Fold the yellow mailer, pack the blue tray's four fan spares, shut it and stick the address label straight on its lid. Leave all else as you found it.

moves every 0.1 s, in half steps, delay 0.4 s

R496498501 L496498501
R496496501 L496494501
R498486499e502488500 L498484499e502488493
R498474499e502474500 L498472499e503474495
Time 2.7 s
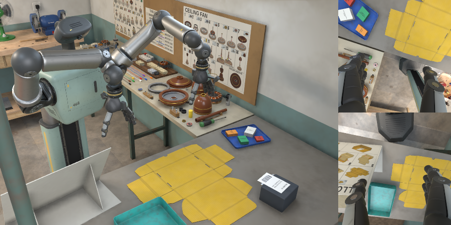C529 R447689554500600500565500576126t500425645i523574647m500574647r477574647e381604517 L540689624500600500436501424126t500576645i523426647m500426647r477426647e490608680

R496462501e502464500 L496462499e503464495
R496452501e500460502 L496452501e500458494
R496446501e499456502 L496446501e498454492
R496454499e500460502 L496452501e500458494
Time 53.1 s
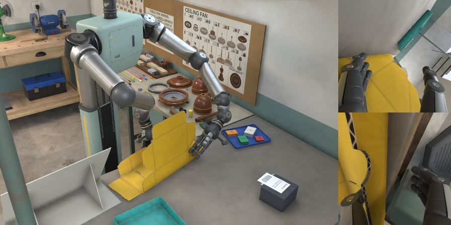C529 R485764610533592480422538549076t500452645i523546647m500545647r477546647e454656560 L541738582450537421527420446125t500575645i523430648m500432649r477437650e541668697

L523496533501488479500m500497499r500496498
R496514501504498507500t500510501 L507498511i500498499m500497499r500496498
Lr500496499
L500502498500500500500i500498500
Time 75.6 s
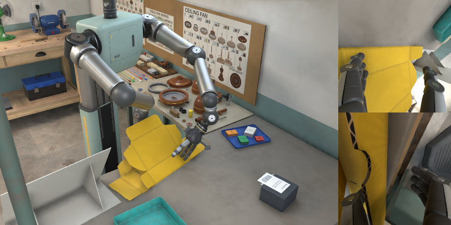C529 R484764610533592481422538549076t500452645i523546647m500545647r477546647e454656560 L513743576437572470471443423126t500576645i523426647m500426646r477428649e534649661

Lr500471481
Rt500506501 Lr500471480
Lr500471479
Lr500472480
Lr500474481
Lr500476482
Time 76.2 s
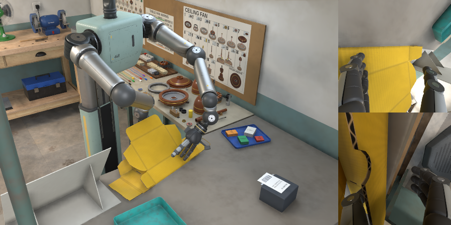C529 R484764610533592481421538549076t500452645i523546647m500545647r477546647e454656560 L512743575437571470472442423126t500575645i523426647m500426646r477427649e534649661

hold
Lr500478486
Lr500481490
hold
Lr500479491
Lr500478492
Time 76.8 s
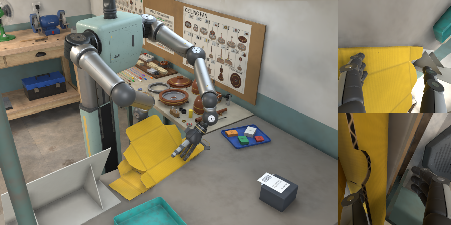C529 R484764610533592481422538549076t500452645i523546647m500545647r477546647e454656560 L512744576437571470472442423126t500575645i523426647m500426646r477429644e534650662

hold
Lm500500501r500479493
Lr500480494
hold
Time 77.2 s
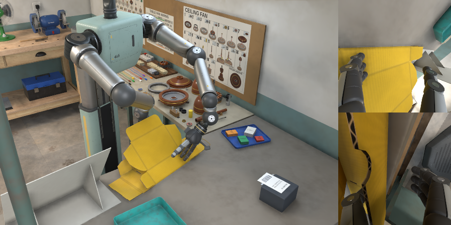C529 R484764610533592481422538549076t500452645i523546647m500545647r477546647e454656560 L513744576437571469472442423126t500575645i523426647m500426646r477429643e534650662

Lr500480493
Lr500477491
Lr500476489
Lr500475488
Rt500505501 Lr500475487
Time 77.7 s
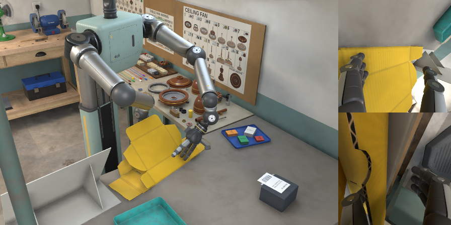C529 R484764610533592480422538549076t500452645i523546647m500545647r477546647e454656560 L513743576437572470472443423126t500575645i523426647m500426647r477430647e534650662

Lm500500499r500475486
hold
L495518512495492512500r500473483
L511508512493488522500m500499500
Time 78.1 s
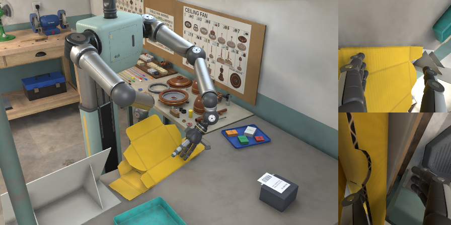C529 R484764610533592481422538549075t500452645i523546647m500545647r477546647e454656560 L513743576437572470471443423126t500576645i523426647m500426647r477429649e534649661

L526502512493484531500
L535500508491482531500r500475483
L544494501487480528500r500478484
L557482498477474524500r500482486
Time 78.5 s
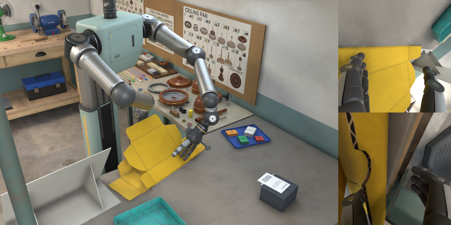C529 R484764610533592481422538549076t500452645i523546647m500545647r477546647e454656560 L514742576433567468477440423126t500576645i523426647m500426646r477425648e533651662

L568480501472466520500r500488489
L576488505471462518500r500495494
L577496518478460510500r500500497
L574500531485458498500r500507502
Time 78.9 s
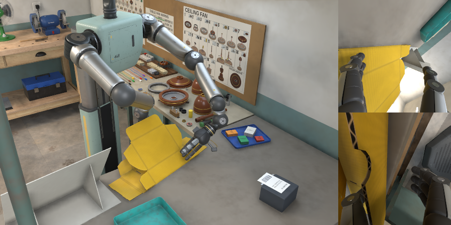C529 R484764610533592481421538549076t500452645i523546647m500545647r477546647e454656560 L521740576427552456497433426126t500576645i523426647m500426647r477409639e532656663

L576500547490458486500r500509503e526536636
L574500562495462479500r500512507e518528634
L569500569499468471500r500512507
L556498564500474467500r500510507
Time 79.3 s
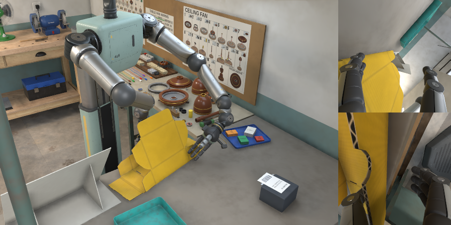C529 R484764610533592481422538549075t500452645i523546647m500545647r477546647e454656560 L538738578442536427523421443126t500576645i523426647m500426647r477407635e538666685

L536496544499484473500r500509507
L516498521499492488500
Lr500504503
L500502498500500500500
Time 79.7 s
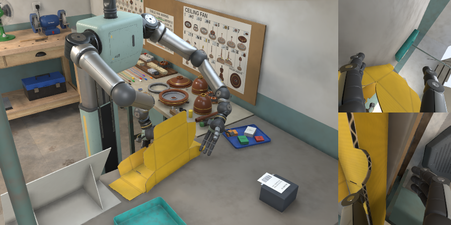C529 R484764610533592480422538549075t500452645i523546647m500545647r477546647e454656560 L553738592469544416519416449126t500575645i523426647m500426647r477420642e541669713

L500500498r500501500
hold
R499512496t500504500i500498500m500498500r500498500 L506498507
R499504496t500506500i500494500m500494500r500495500 L532494537
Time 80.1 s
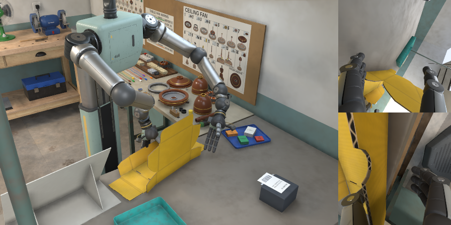C529 R484764610533592480422538549075t500452645i523546647m500545647r477546647e454656560 L555738595475545414516415450126t500576645i523426647m500426647r477425647e541669717

R496492493504502509500t500509500i500491500m500491500r500491500 L549490564508498498500
R487472483508504515500t500511500i500489500m500489500r500489500 L518490562534496495500
R476458471513508517500t500512500i500488500m500488500r500488500 L471492549562492491500
R470450464515510519500t500512500i500488500m500488500r500488500 L447494542577490487500
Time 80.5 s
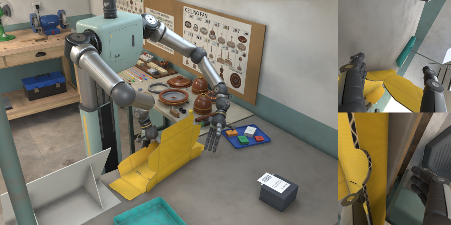C529 R484763610532593481421538549073t500453645i523544647m500544647r477544647e454655560 L558738598475545414516415450126t500575645i523426647m500426647r477426647e542668719

R465454461516512521500t500512500i500488500m500489500r500488500 L442498541581490486500
R467462459516512523500t500510500i500495500m500495500r500495500 L448500538579490486500
R468466455516512523500t500505500i500495500m500495500r500495500 L450500540581490486500
R468470456516512523500t500501500i500499500m500499500r500499500e453460462 L450502540581490486500e500452339
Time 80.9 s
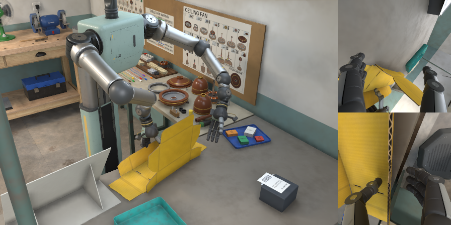C529 R481757606522596485420527554051t500464645i523533647m500533647r477533647e451650554 L558737609481571432516434427126t500576645i523426647m500426647r477426647e545659725

R469472460516512521500t500504499i500497499m500497499r500496499 L454500537575490487500e486438332
R480482476509508512500t500502500i500499500m500499500r500499500 L473496523547494490500e483456387
Rt500503500i500499500m500499500r500498500
Rt500505499i500497500m500497500r500497500
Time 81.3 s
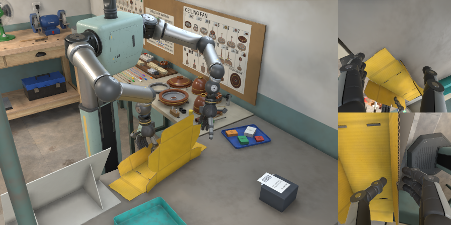C529 R473748595503600497424504564033t500473645i523524647m500524647r477524647e439639542 L546738620494599488520490402126t500576645i523426647m500426647r477426647e550647699

Rt500501500i500500501m500500501r500501500
Rt500499500i500501500m500501500r500501500
Ri500501500m500501500
R498502499
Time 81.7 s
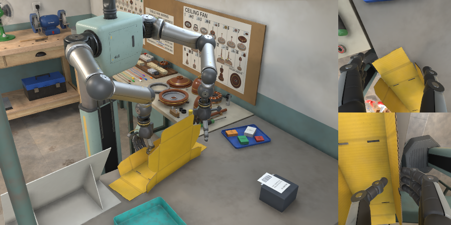C529 R471746592498600502426497567029t500476645i523523646m500523646r477522647e435636540 L543737623498600508522509403126t500576645i523426647m500426647r477426647e548641685

hold
hold
hold
R499506502t500501500i500498500m500498500r500498500
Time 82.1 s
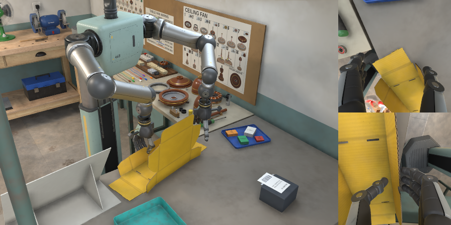C529 R471746592498600502426497567030t500476645i523523647m500523647r477523647e435636540 L543737623498600509522509403126t500576645i523426647m500426647r477426647e548641685

R498510500t500504500i500495500m500495500r500495500
R498510500r500495500
R499508502t500504500i500495500m500495500r500495500
Rt500504500i500495500m500495500r500495500
Rt500504500i500495500m500495500r500495500
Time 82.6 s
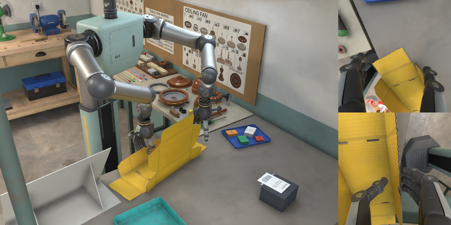C529 R471747592498600502426497567029t500476645i523522647m500522647r477522647e436637540 L543737623498600509522509403126t500576645i523426647m500426647r477426647e548641685

R498500500t500504500i500495500m500495500r500495500
Rt500504500i500495500m500495500r500495500
Rt500504500i500495500m500495500r500495500
Rt500504501i500495500m500495500r500495500
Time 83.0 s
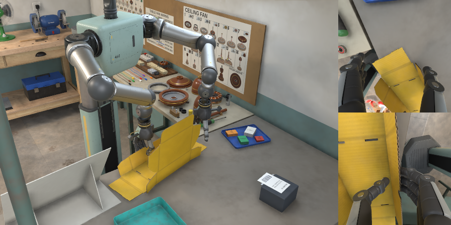C529 R471748592498600502426497567018t500480645i523516647m500516647r477516647e436638540 L543737623498600509522509403126t500576645i523426647m500426647r477426647e548641685

Rt500504501i500495500m500495500r500494500
Rt500504500i500495500m500494500r500494500
Rt500506500i500495500
Rt500506500
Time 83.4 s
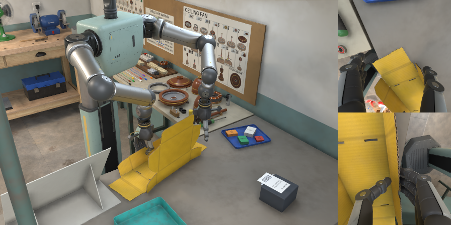C529 R471749592498600502426497567009t500484645i523511647m500511647r477511647e436638540 L543737623498600509522509403126t500576645i523426647m500426647r477426647e548641685

Rt500508497i500496498m500496498r500495498
Rt500515492i500492496m500492496r500491496
Rt500521487i500488493m500488493r500487493
Ri500489494
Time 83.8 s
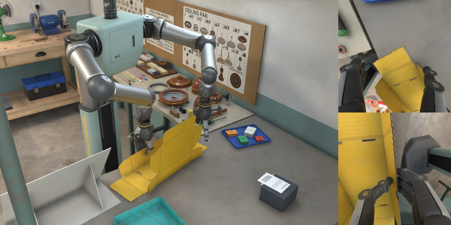C529 R471749592498600502426497567001t500488646i523506647m500506647r477506647e436638540 L543737623498600509522509403126t500576645i523426647m500426647r477426647e548641685

Rt500521488i500488494m500487494r500487493
Rt500521489i500488495m500488495r500487494
R499498502
R499496504
hold
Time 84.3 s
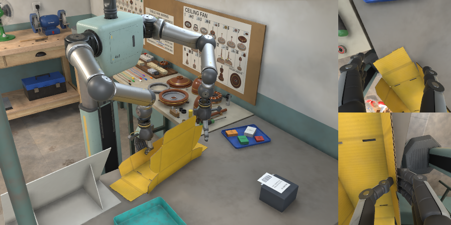C529 R471749592498600501426497567000t500490644i523505646m500505646r477505646e436638540 L543737623498600509522509403126t500576645i523426647m500426647r477426647e548641685

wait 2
R498498499500496500500 L480498528500486498500e508488516
R497498497500490500500 L462500553500472498500e516476537
R497496495500486500500 L458504560500470500500e515476542
R497498495500484500500 L463512551500474500500e509482529
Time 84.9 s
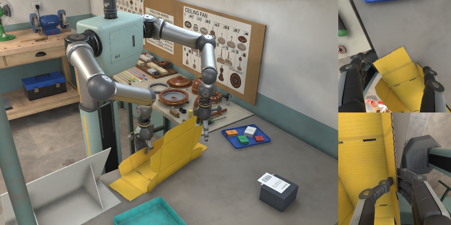C529 R471748593498600501426497567000t500490644i523505646m500505646r477505647e436638540 L543737623498600509522509403126t500576645i523426647m500426647r477426647e548641685

R496500493502482500500 L483538523500484500500e500502500
R498500492502482500500 L502562493e491528480
R498500492500484500500 L511572479
R499500494500486500500 L512568481
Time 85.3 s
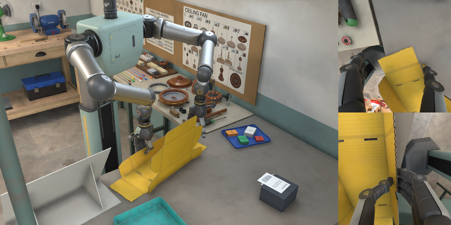C529 R470748591498600501421497561000t500490644i523505647m500505646r477504646e435637540 L536738633497600508540508409126t500576645i523426647m500426647r477426647e551636693

L506540490
R498498500 L500512500
hold
hold
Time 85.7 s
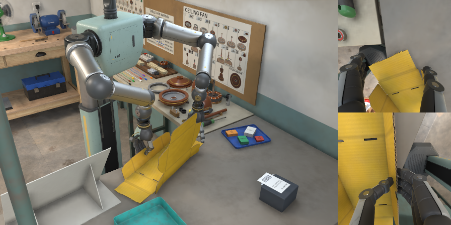C529 R470748590497600501414497551000t500490644i523505647m500505646r477504646e435636539 L537752632497600508544509411126t500576645i523426647m500426647r477426647e549643688

hold
hold
L500496500
R500500500
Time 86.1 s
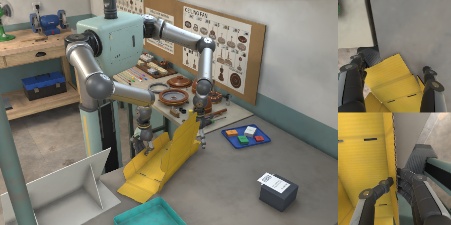C529 R470748589498600501413497549000t500490644i523505647m500505646r477504646e434636539 L537755631497600508544509410126t500576645i523426647m500426647r477426647e548645688

hold
hold
L499498502
R499498502
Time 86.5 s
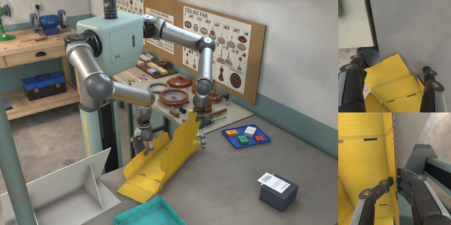C529 R470748589497600501413497549000t500490644i523505647m500505646r477504646e434636539 L538755631497600508544508410126t500576645i523426647m500426647r477426647e548644687

R499500502 L493502487
R499502502 L484512461
R498504500 L468514463500502500500
R498504500 L453506495500504500500
R498506500i500487494r500489495 L448500524500510500500
L448498532500518500500
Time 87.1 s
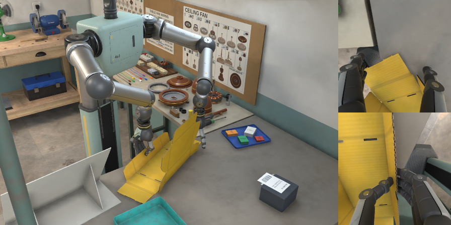C529 R470749589497600501413497549000t500490644i523505647m500505646r477504646e434637539 L537756629497600508544508410126t500576645i523426647m500426647r477426647e547646684

L450498523500528500500
L452496506500534500500
L455496487500536500500
L463496470500538500500
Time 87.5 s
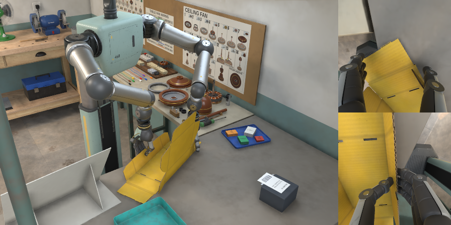C529 R470749589498600501413497549000t500490644i523505647m500505646r477504646e435637539 L527757628497600508538508408126t500576645i523426647m500426647r477426647e546647683

L471496458500530500500
L475498449500518500500
L481498443500502500500
L489500441500486500500
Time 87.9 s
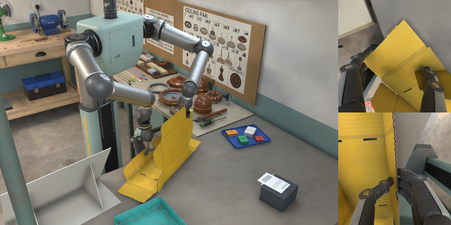C529 R470749589498600501413497549000t500490644i523505647m500505646r477504646e434637539 L518757628499600508515508401126t500576645i523426647m500426647r477426647e544647678

L493502450500484500500
L498500469500490500500
L502484500t500502500
L502462532
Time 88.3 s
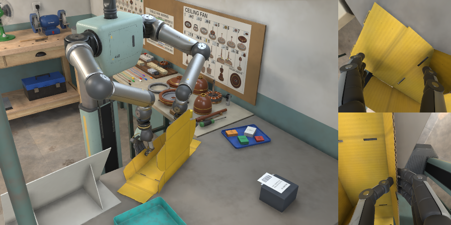C529 R470749589498600501413497549000t500490644i523505647m500505646r477504646e435637539 L513756616500600509506509401126t500575645i523426647m500426647r477426647e538648666

L495438553e537456538
L481420563500490500500e538430536
L460424578500482500500t500499499e533422533
L435444603500476500500e529448542
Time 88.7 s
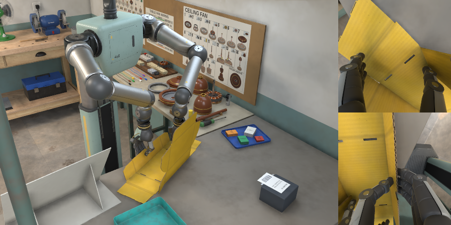C529 R470749589498600502413497549000t500490644i523505647m500505646r477505646e435637539 L513754612499600509513509401126t500576645i523426647m500426647r477426647e538646666

L416468614502474500500e517466527
L402488610502472501500t500501500e503492505
L401512591502476501500e491528488
Rt500520490i500486493 L415540563502482501500e482556478
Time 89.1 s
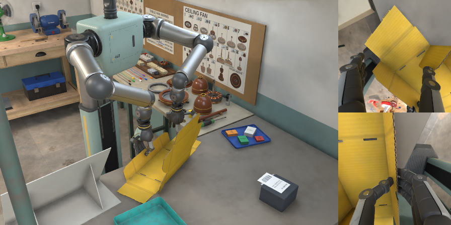C529 R470749589498600501413497549000t500490644i523505647m500505646r477505646e434637539 L506739627499600508522508403126t500575645i523426647m500426647r477426647e546633675

L445560537500488502500t500499500e480562485
L481568513e489558505
L519558495e501546527
L558532477500500500500
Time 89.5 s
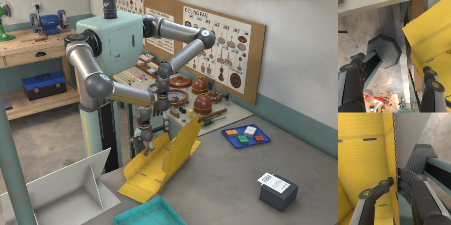C529 R470749589498600501413497549000t500490644i523505647m500505646r477505646e434637539 L486739649497600508540508409126t500577645i523426647m500426647r477426647e545637673

L570508459
L558494444
L532490432
L510490425
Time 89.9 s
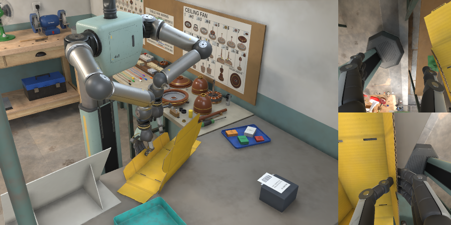C529 R470749589498600501413497549000t500490644i523505647m500505646r477504646e434637539 L484752651496600508543509410126t500575645i523426647m500426647r477426647e544646677

L487494425t500502500
L467498434e462494433
L452500448t500502499e461494436
L444502467
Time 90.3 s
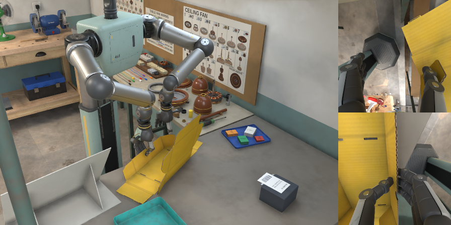C529 R471749589498600501413498549000t500490644i523506647m500505646r477504646e434637539 L496751638496600508543509410126t500575645i523426647m500426647r477426647e543643674

L455504485
L476500496
hold
hold
